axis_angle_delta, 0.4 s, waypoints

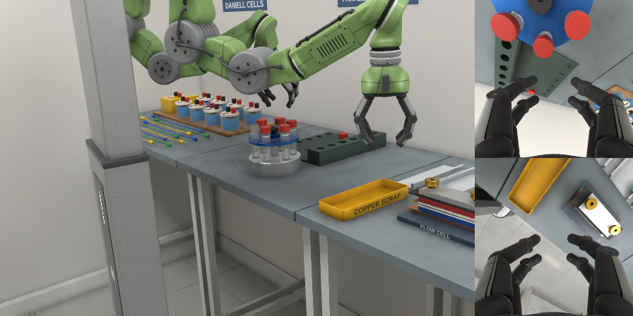R 338 -528 208, 0 0 -100, 79 -61 0, 42, tips 19 -28 146, 18 29 146, -18 29 147, -18 -29 147. L 417 77 190, 32 25 -92, -61 79 0, 52, tips 18 34 147, 18 -34 147, -18 -33 146, -18 33 147. Base. Camera -345 -1391 508, 36 89 -29, 91 -40 -8

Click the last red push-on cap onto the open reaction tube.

right position: 0.0 0.0 0.0; rotation: 0.13 0.99 0.00 0.1; gripper: 4.2; thumb: 0.0 0.1 0.0; index: 0.0 0.0 0.0; middle: 0.0 0.0 0.0; ring: 0.0 0.0 0.0
left position: 14.0 3.1 -4.6; rotation: -0.05 0.08 -1.00 16.0; gripper: 5.2; thumb: 0.0 0.0 0.0; index: 0.0 0.0 0.0; middle: 0.0 0.0 0.0; ring: 0.0 0.1 0.0
base: 0.0 0.0 0.0
